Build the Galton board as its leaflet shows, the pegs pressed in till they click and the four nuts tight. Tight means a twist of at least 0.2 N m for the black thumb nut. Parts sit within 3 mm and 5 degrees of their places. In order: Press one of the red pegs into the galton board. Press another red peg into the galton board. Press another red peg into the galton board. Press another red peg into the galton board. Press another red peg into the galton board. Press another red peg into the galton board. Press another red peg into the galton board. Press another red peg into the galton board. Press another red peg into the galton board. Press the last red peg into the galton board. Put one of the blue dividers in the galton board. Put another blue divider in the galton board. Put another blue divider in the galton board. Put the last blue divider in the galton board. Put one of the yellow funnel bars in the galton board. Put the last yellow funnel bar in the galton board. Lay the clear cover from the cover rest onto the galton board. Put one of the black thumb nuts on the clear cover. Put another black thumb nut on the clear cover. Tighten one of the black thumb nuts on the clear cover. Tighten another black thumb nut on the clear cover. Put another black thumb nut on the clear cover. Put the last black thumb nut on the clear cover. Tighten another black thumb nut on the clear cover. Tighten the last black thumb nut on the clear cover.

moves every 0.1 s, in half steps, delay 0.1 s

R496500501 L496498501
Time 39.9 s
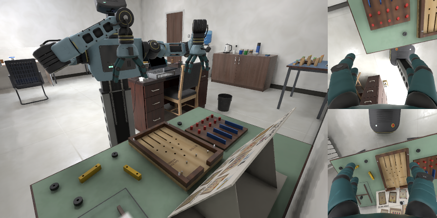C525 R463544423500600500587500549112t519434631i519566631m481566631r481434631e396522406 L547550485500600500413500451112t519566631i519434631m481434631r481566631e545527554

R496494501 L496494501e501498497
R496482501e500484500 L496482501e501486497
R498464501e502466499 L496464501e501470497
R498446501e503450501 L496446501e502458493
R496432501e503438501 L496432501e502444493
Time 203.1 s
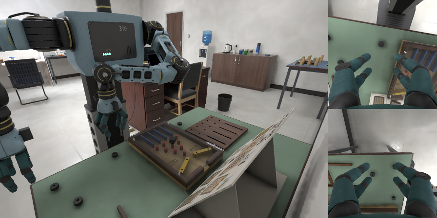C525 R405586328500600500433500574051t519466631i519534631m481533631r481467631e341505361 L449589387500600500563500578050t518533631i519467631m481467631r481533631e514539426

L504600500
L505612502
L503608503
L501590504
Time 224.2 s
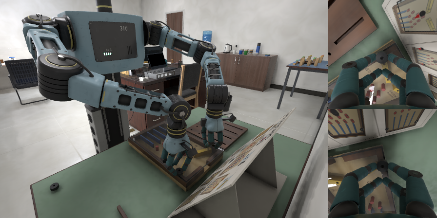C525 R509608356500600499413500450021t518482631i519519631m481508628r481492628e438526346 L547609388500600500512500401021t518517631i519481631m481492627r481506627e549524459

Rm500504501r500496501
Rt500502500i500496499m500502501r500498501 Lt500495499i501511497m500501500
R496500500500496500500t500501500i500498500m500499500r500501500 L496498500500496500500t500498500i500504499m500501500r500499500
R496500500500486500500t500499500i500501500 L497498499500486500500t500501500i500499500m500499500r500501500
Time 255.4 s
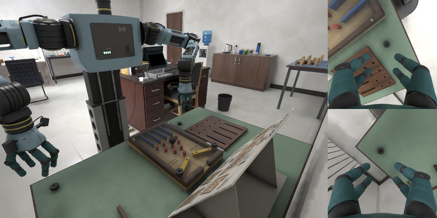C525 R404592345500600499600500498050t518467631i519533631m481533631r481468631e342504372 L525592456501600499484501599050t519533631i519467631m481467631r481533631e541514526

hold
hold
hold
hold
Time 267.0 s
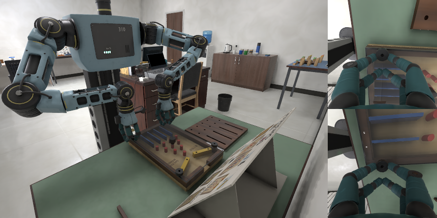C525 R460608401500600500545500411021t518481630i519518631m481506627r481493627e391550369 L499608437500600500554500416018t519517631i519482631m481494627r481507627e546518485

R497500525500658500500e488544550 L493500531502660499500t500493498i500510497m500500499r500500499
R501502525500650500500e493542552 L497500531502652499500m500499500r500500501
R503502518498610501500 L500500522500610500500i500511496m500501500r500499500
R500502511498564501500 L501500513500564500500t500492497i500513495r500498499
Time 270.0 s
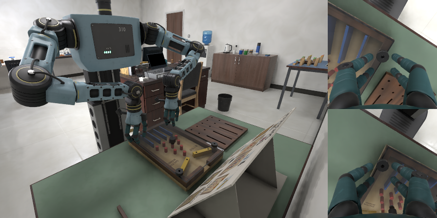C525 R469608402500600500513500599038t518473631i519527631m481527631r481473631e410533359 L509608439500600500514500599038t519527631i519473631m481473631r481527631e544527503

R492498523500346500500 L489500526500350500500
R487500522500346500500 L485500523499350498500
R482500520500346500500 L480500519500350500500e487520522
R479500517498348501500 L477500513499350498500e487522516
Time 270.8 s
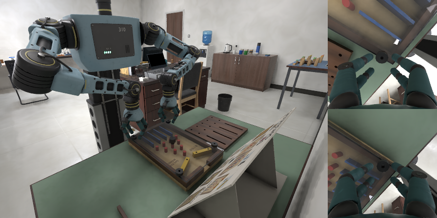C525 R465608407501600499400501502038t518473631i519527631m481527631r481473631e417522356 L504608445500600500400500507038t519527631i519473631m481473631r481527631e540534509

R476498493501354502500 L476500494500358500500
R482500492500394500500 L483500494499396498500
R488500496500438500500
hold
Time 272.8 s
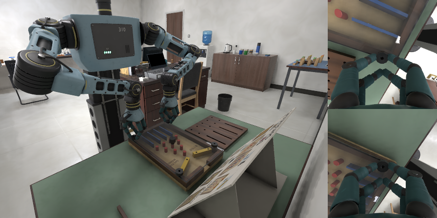C525 R467608407499600499418500557020t519483631i519519631m481507627r481494627e415528358 L507608444500600500424500565019t519517630i519482630m481496626r481506626e542530507

R511500478499654498500t500505498i500488496m500502501r500498501 L511498478500660500500t500486495i500522491m500508496r500491496e513478469
R506500478499656498500i500489496m500503500r500498500 L506498476500660500500t500487496i500520492m500507497r500493497e513478463
R501500476499656498500t500505498i500490496m500503500r500497500 L499498475500660500500t500489496i500518493m500505498r500495498e512480459
R497500475499656498500r500498500 L494498474500660500500t500490497i500517494m500504499r500496499e509482458
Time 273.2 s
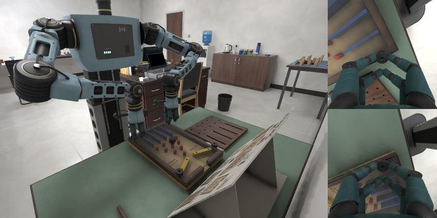C525 R469608403499600500488500599020t519482631i519519631m481510628r481492628e410533359 L509608440500600500501500600020t519517630i519481631m481495627r481507627e544527502

R490498476499654498500t500507498i500487496m500498500r500501500 L489498477500660500500t500490497i500515495m500503499r500497499e508480456
R487498479499654498500t500510497i500483494m500494498r500506498 L484498481500660500500t500491497i500514495m500502499r500498499
R482498481499654498500t500511496i500481493m500492497r500508497 L480498482500660500500t500492497i500513495m500501499r500499499
R480500487499656498500i500482493r500506497 L476500488501660497500i500512496m500499500r500501500
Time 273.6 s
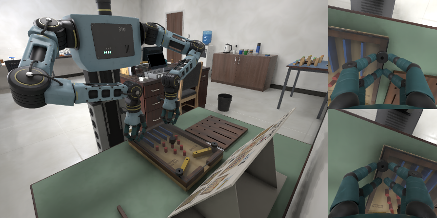C525 R468608400500600500566500575020t519482631i519518631m481508627r481494627e403538360 L507608437500600500577501563020t519517631i519481631m481494627r481508628e545524496

R477500490499656498500t500509497i500484494m500498499r500502499e458528513 L474500493499660498500t500493498i500511496
R474500495499656498500i500486495m500499500r500501500e461528515 L473498498500660500500
R474498500499656498500t500508497i500487495m500500501r500499500e462528519 L474498504500660500500t500492498i500512496m500501500r500499500
R474498506500656500500e464532523 L475498508502660499500r500498499
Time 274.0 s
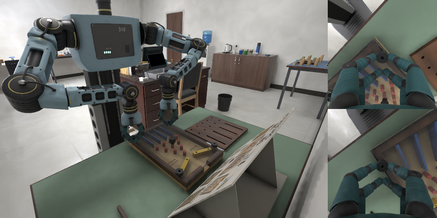C525 R464608398500600500600500499020t519482631i519518631m481508627r481494627e397543363 L503608436500600499598500481021t519518631i519481631m481493627r481509628e546521490

R477500511500656500500i500488496m500501500 L477500513502660499500
R480500514500656500500t499508498 L481500518502660499500r500499499e504468473
R484500519499656498500m500500499 L485500521500660500500e505460474
R487500522499654498500t500509497i500487495m500498499r500501499 L490500523500660500500t499494498i500511497m500499500r500501501
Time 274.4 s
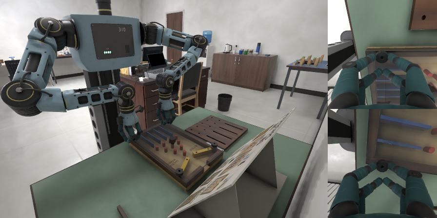C525 R461608400500600500565500424020t519482631i519518631m481509628r481493627e392549368 L500608438500600500548500412020t519517631i519481631m481494628r481508627e547516486

R493500524499654498500 L495498526500660500500
R497500525499656498500 L501498525502660499500i501510497m500498500r500502501
R501500525499656498500e491546559 L505500524502652499500t500495499i501510497
R507498523499656498500e497544564 L505500517502612499500i501510497m500499501
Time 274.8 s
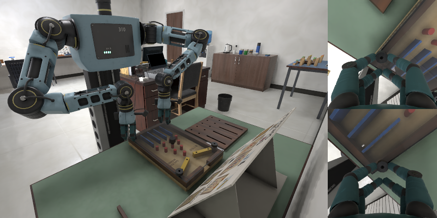C525 R460608404500600500487500401020t519482631i519518631m481508627r481493627e389556376 L500608441500600500464500407021t518517631i519480631m481492628r481509628e547510483

R510498520500648500500t500509497i500485495m500498499r500502500e502542564 L502500510500564500500
R508498514500608500500e502530549
R506500509500562500500r500503499 L499500503500508500500t500496499i501508498m500498501r500502501
Rr500502499 Li501508497
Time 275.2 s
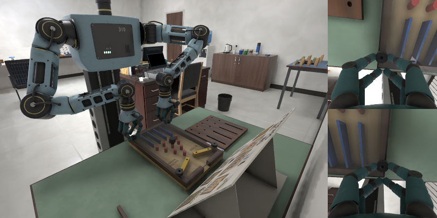C525 R461608406500600500424500435020t519482631i519518631m481508627r481494627e389562385 L501608443500600500432500427021t519517631i519480631m481492629r481510628e547507482

hold
Lt500498499i501506498m500497501r500503501
Rt500508497i500486495m500499500r500501500
Li501506498
Li501507498
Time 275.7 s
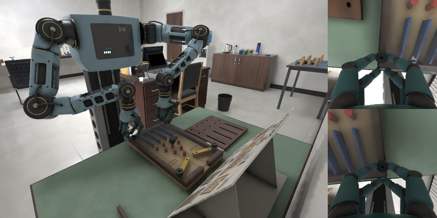C525 R462608407500600500420500440020t519483630i519519631m481508627r481494627e389562385 L501608443500600500432500427022t519517631i519480631m481488630r481514630e547507482

R499498503
Li501507498
Lt499497499i501507498
Li501507498
Li501508498m500501500
Lt500496499i501509498m500502499r500498499
Lt500495499i501511497m500503499r500497499
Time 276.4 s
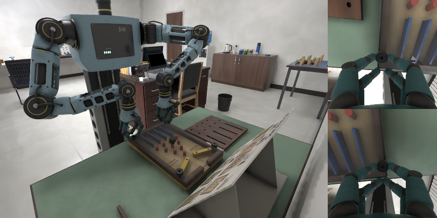C525 R462608407500600500420500440020t519483630i519519631m481508627r481494627e389562385 L501608443500600500432500427021t518517631i519480631m481490629r481512629e547507482

Lt500494498i501512496m500504498r500496498
Rt500504499i500493498m500499500r500501500 Lt500497499i500506498m500501499r500499499
R499498503500496500500t500499500i500499500m500500499r500500499 L498498501500496500500t500501500i500499500m500498501r500502501
R495498498500468500500t500498500i500502500m500502500r500498500 L495498498500468500500t500503500i500497500m500495501r500505501
R489498494500424500500t500496500i500504500m500504500r500495500 L492498490500422500500t500505500i500496500m500493501r500507501
R486500486500384500500t500491500i500508499m500512502r500486502 L491500484500380500500t500509500i500491500m500486501r500512501
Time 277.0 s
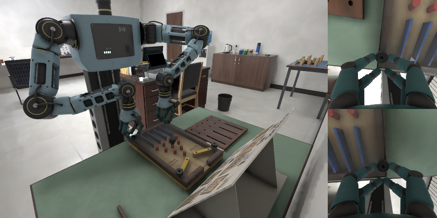C525 R461608407500600500429500429025t519481630i519522632m481510627r481492627e389561383 L500608443500600500443500418026t518520631i519478631m481487629r481515629e547508482

R487500479500360500500t500493500i500508499m500514503r500484503e502456435 L494500479500356500500t500507500i500494500m500487501r500511501
R490500476500350500500i500504500m500513503r500486503e508450432 L497500477498346501500i500497500m500489501r500509501
R497498475500346500500i500501500m500509502r500490502 L501500476498342501500m500494501r500505501
R501498476501346502500m500506501 L506500478498340501500r500503501
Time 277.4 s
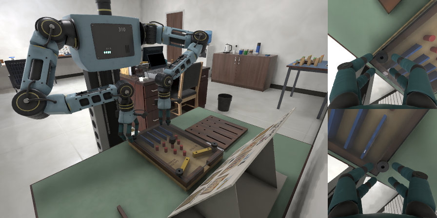C525 R460608403500600499500499400038t519474630i519528631m481523630r481477630e390554373 L500608439500600500520500402038t518527631i519472631m481475630r481525630e547515485

R506498476501346502500t500499501 L512500480500340500500
R509500479501346502500r500498501 L517498484500340500500e495528521
R514500481501344502500 L521500487500340500500e496524523
R518498486500344500500 L521500494500340500500e496524527
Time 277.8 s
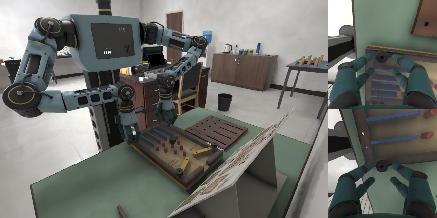C525 R461608400500600499575500434039t519473631i519528631m481526631r481473631e393547366 L502608436500600500588500453038t518527631i519472631m481474631r481527631e546520489

R522498489500344500500 L523500499499340498500e497522531
R522498496501344502500 L524498506499340498500
R522498502501346502500 L523498508499340498500
R522498506501346502500e546464482 L520500513498340501500
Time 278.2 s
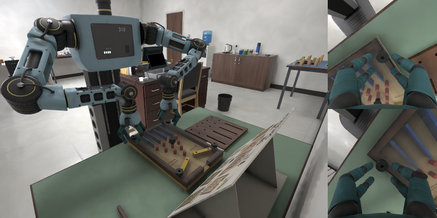C525 R465608398500600499599500513039t519473631i519528631m481527631r481473631e399542362 L506608436500600500593500538038t518527631i519473631m481474631r481527631e546524494

R520500512500346500500e547464483 L518500519498340501500
R519500514500344500500 L513500523498340501500
R514500518500344500500 L508500525500340500500
R509498522499344503500 L502500527500340500500e491514536
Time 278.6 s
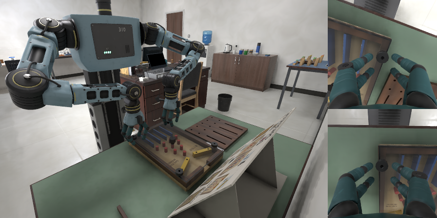C525 R468608400500600500555500583039t519473631i519528631m481527631r481473631e406536360 L508608439500600500530500595038t518527631i519473631m481474631r481527631e544527501

R505498524499344503500 L498500527500340500500e491514536
R501498525498346501500 L491498525499340498500e491514532
R495500526500346500500 L485500523499340498500e490518528
R490500523501346502500 L480500521500340500500
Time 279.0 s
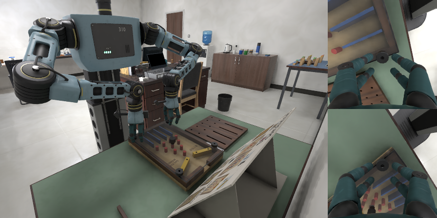C525 R469608404500600499474501597039t519473631i519528631m481527631r481473631e412531359 L508608443500600500446500584038t518527631i519473631m481474631r481527631e543529506

R485500521501344502500 L478500515500340500500
R481498518501344502500 L477500511500340500500
R477498513501344502500 L474498506500340500500
R475498508500346500500 L472498500499340498500e481532506
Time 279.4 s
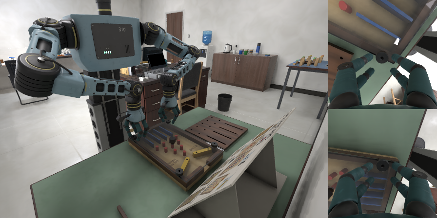C525 R467608407500600500410500544039t519473631i519528631m481527631r481473631e416526357 L504608445500600500401500513038t518527631i519473631m481474631r481527631e540534509

R474498504500346500500 L474500493499340498500e480534499
R474500500500346500500 L478500494499366498500e484528498
R474500495499344503500 L485500495500412500500
R480500493499370503500
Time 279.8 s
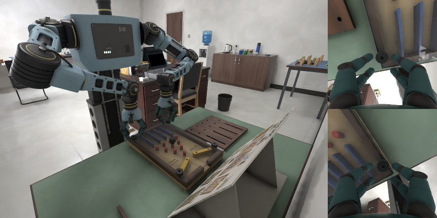C525 R463608407500600500408500462039t519473631i519528631m481527631r481473631e418519356 L501608444500600500419500441038t518527631i519473631m481474631r481527631e537538509

R487498494498416501500
R492498497500458500500
hold
hold
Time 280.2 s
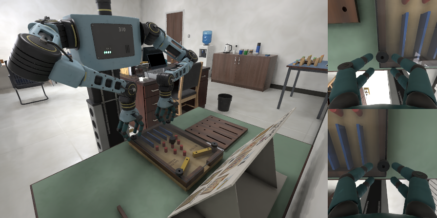C525 R461608407500600499428500431039t519473631i519528631m481527631r481473631e419516355 L501608444500600500423500436038t518527631i519473631m481474631r481527631e537539509

hold
hold
R498500501500504500500t500511500i500488500m500489500r500511500 L498500501499502498500t500489500i500511500m500510500r500489500
R498500501500506500500t500507498i500491498m500492498r500510498 L498498501499504498500t500494499i500509498m500509498r500491498
R498500501500506500500t500504500i500496500m500497500r500504500 L498498501499506498500t500497500i500504500m500504500r500496500
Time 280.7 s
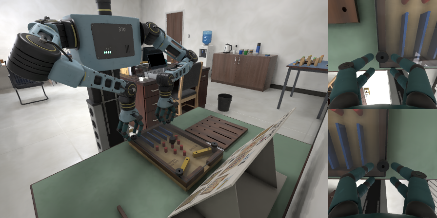C525 R461608407500600500427500431025t519479631i519521631m481521631r481479631e419516355 L501608444500600500423500436026t518520631i519479631m481479631r481521631e537539509

R499500503500514500500t500504500i500498500m500496500r500505500 L501498502500514500500t500496500i500505500m500504500r500495500
R507500506500552500500i500501500 L506500504500554500500t500494499i500510497m500508498r500492498
R512500508500596500500t500504500 L514500507500598500500t500485494i500524490m500522491r500478491
R518500508500630500500t500503499i500495499m500497499r500505499 L520500507500634500500t500482491i500530485m500526486r500474486
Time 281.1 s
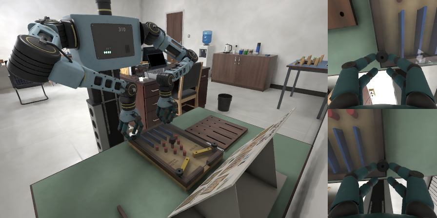C525 R462608407500600500414500449023t519482631i519522631m481518631r481483631e418518356 L502608444500600500410500456021t518518630i519481631m481488629r481512629e538537509

R521500505499646498500t500508497i500485496m500489496r500512495e490538508 L523498504500650500500t500483492i500529486m500520489r500479489e522464496
R521500498499652498500t500513494i500477491m500482492r500519491 L523498499500658500500t500482493m500514493r500486493e522464489
R521498494499654498500t500512495i500480492m500486494r500514493 L523498493500660500500t500483494i500527488m500512495r500488494e520466486
R520498490499656498500i500481493m500492497r500508497 L521498487500660500500t500484494i500526488m500511495e517472483
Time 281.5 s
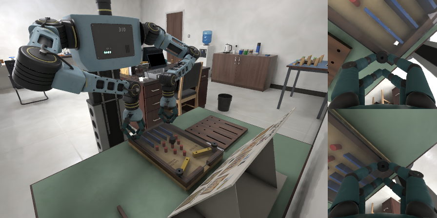C525 R466608407500600500404500528020t518483630i519520631m481507627r481495626e416524357 L506608444500600500407500537020t518517630i519482630m481494626r481505626e541532509

R518498486499656498500t500510497i500483494m500496499r500504499 L517496484500660500500i500525489r500489495e515474477
R514498481499656498500i500484495m500497499r500503499 L513498480502660499500t500485495i500523490m500509496r500490496e514478471
R509498479499656498500t500509497m500498499r500502499 L508498477502660499500t500486495i500522491m500508496r500492496e513480467
R504498477499656498500i500486496m500499500r500501500 L503498475502660499500t500487496i500521492m500507497e511484463
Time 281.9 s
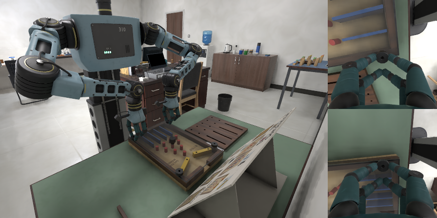C525 R469608405499600500458500591020t518483631i519520631m481508627r481495627e413530358 L509608442500600500469500595020t518518630i519482630m481494627r481506627e543528505

R499498477499656498500t500507498i500487496r500500501 L499498475500660500500i500520492m500506497r500494497e510482461
R495500476499654498500i500488496m500501500r500499500 L492498475500660500500t500488496i500519493e510482460
R491500478499654498500t500507498i500489496m500501500r500499500 L487498477500660500500i500518493m500505498r500495498e509482458
R486500480499654498500t500506498i500490497m500502501r500498500 L482498481500660500500t500489496i500517494m500504498r500496498e506482457
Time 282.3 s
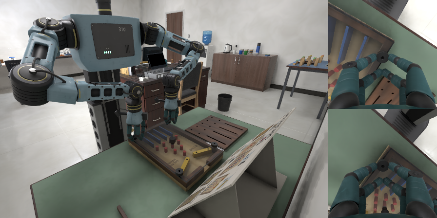C525 R468608401500600500540500592021t518483631i519520631m481509628r481493628e407535359 L508608438500600500553500585020t518518630i519482631m481494627r481506627e545526499

R481498484499656498500i500491497m500502501r500498501 L479498485500660500500i500516494m500503499
R478498487499656498500 L476498488500660500500t500490497r500497499
R476500493500656500500 L474498493499660498500m500503499
R475500497500656500500 L474498500499660498500i500515495m500503499
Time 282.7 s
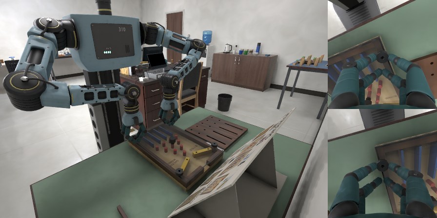C525 R466608399500600500595500531021t518482631i519519631m481510629r481492629e400540361 L505608435500600500599500514021t518518631i519482631m481493627r481506627e546523493

R475500501500656500500 L474498504501660497500m500502499r500498499e504474462
R475500508499656498500 L476498510502660499500e505470464
R477500513499656498500e467532526 L477498513502660499500t500491497i500514495e504466466
R481500516499654498500m500499500r500501500 L481498518502660499500m500501499r500499499e504466473
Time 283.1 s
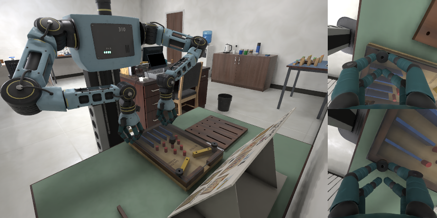C525 R462608399500600500586500449021t518482631i519519631m481510629r481491629e394546365 L501608436500600500574500433021t518518631i519481631m481493627r481507627e546519487

R484498519499654498500 L485500521502660499500t500492497e506464478
R488500524499656498500i500490497r500501499 L493500524500660500500t500492498e503464480
R493500524499656498500 L497498525500660500500i500514495m500501500e503458480
R500500526499656498500 L501498525500660500500t500492497i500515494m500502499r500498499
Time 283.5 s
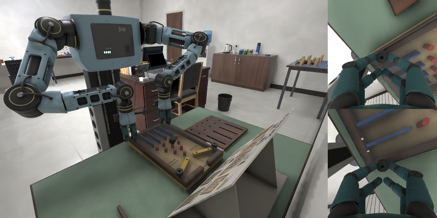C525 R460608402500600500518500402021t518482631i519519631m481510629r481493628e390552371 L499608440500600500496500400021t518518631i519481631m481493627r481507627e547513484

R503500525500656500500i499491497 L507498523502652499500t500492497
R510498524500656500500 L507498517501612497500i500515495m500501500r500499500
R513500521500648500500e500544565 Lt500493498
R510500513499608498500 L501498504500526500500m500502500
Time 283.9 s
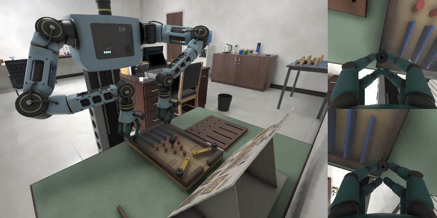C525 R461608406500600500439500421021t518482631i519520631m481510629r481493628e389560381 L500608443500600500434500425021t518517630i519480631m481493627r481507627e547507482

R506500509499562498500
hold
Li500514496m500500499
R498498501 Lt500493498i500513496m500499500r500499500
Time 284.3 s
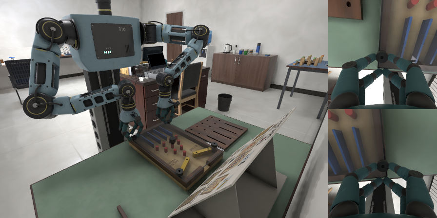C525 R462608407500600500420500441021t518483631i519520631m481510629r481493628e389562385 L501608443500600500432500427021t518518631i519481631m481493628r481507628e547507482

Lt500494498r500501500
Rt500505499i499492498 Lt500495498i500509497
R498498501500496500500t500502499i500497499 L497500499500498500500t500498500i500503499r500501500
R497498499500486500500t500499500i500501500m500501500r500499500 L497500497500486500500t500501500i500499500
R491500495500448500500t500497500i500503500m500504500r500497500 L494500491500446500500t500503500i500497500m500497500r500503500
R489500487498404501500t500495500i500505500m500506500r500494500 L492498486500400500500t500505500i500495500m500495500r500505500
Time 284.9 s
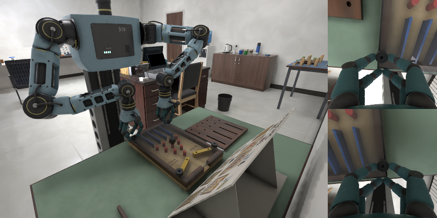C525 R462608407500600500422500437024t518481631i519521631m481510629r481492628e389561384 L500608443500600500435500424024t518518631i519479631m481492628r481508628e547508482

R486500482498370501500t500491500i500510500m500514502r500485502 L491498482500366500500t500509500i500491499m500486502r500515502
R487500479500352500500t500493500i500506500m500513502r500485503e506454433 L494498479498348501500t500506500i500494500m500485503r500515503
R493498477501346502500i500502500m500511502r500487503e510450434 L499500477497344499500t500504500i500498500m500487503r500513503
R497498475501346502500e515450440 L504500477499340498500m500492502
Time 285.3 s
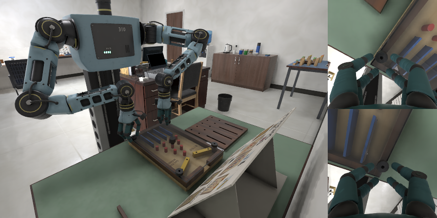C525 R460608404500600499479499402039t518473631i519529631m481522630r481479630e389555374 L499608440500600500499500400039t518526631i519472631m481480630r481521630e547514485

R503498475501346502500m500504501r500496501e518452448 L509500479500340500500m500495501r500504501
R506500478501346502500r500497500e521454455 L512500482498340501500
R512500480501344502500e527458459 L518500486498340501500r500502500
R517498484501344502500e531460464 L522500491498340501500
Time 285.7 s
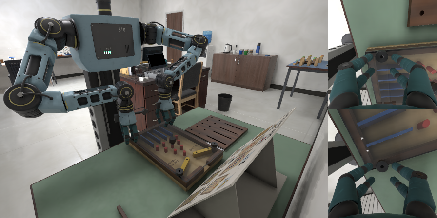C525 R461608400500600499559499420039t518473631i519528631m481527631r481474631e393547367 L501608436500600500576500435038t518527631i519473631m481474631r481526631e546520488

R521498487500344500500e535462469 L525500497498340501500
R523498493500346500500e537464474 L524500501500340500500
R523498497500346500500e541464477 L523500508500340500500
R523498504501346502500 L522498513500340500500
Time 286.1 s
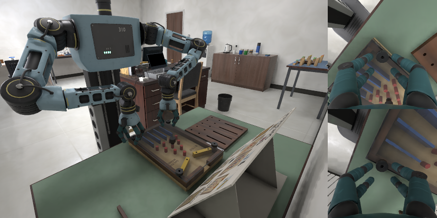C525 R464608399500600500600500492039t518473631i519527631m481527631r481473631e398542362 L505608435500600500599500517038t518527631i519473631m481473631r481527631e545524493

R521498509501344502500 L519498516497340499500
R518498512499344503500 L515500522497340499500
R516500517500344500500 L510500524498340501500e494512539
R513500521500346500500 L506500526500340500500
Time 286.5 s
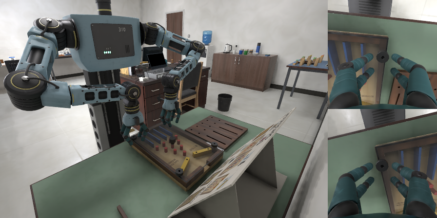C525 R468608400500600500572500570039t518473631i519527631m481527631r481473631e405537360 L508608438500600500550500587038t518527631i519473631m481473631r481527631e544527500

R509500522500346500500 L500500526500340500500
R503498523498346501500 L495500526500340500500
R497498525500344500500e538464492 L488500524498340501500
R493498524500344500500 L485498523498340501500
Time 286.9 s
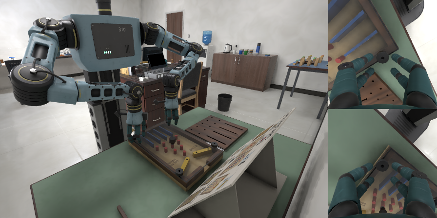C525 R469608403500600499495501600039t518473631i519527631m481527631r481473631e411532359 L508608442500600500465500594038t518527631i519473631m481473631r481527631e543529506

R487498522501344502500 L480498519497340499500
R484498519499344503500 L477500513500340500500e486522514
R478500515499346503500 L473500508500340500500
R477500511500346500500 L473500502500340500500
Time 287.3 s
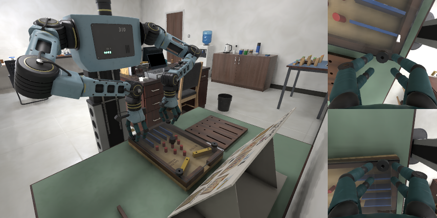C525 R467608407500600500422500562039t518473631i519527631m481527631r481473631e416526358 L506608444500600500406500534038t518527631i519473631m481473631r481527631e540533509

R474500506500346500500 L473500498500340500500
R473498502500344500500 L476500493500348500500
R473498498501344502500 L482498492499388498500e484526498
R476498494499352503500 Le492512497
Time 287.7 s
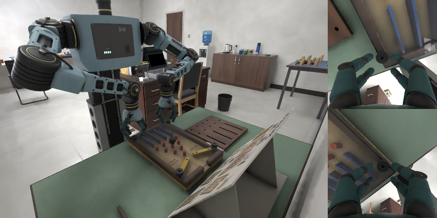C525 R464608408501600500402501482039t518473631i519527631m481527631r481473631e418520356 L502608444500600500413500451038t518527631i519473631m481473631r481527631e537539510

R483500494499392503500
R490500496500438500500 L496500501500492500500
hold
hold
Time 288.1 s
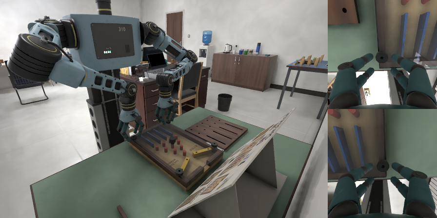C525 R461608407500600499427500432039t518473631i519527631m481527631r481473631e419516355 L501608443500600500423500436038t518527631i519473631m481473631r481527631e537539509

hold
hold
R498498501500502500500t500506500i500494500m500494500r500505500 L500498500500502500500t500494500i500506500m500506500r500494500
R499498503500504500500t500503499i500496499m500496499r500503499 L500498500500504500500t500497500i500504499m500503500r500497500
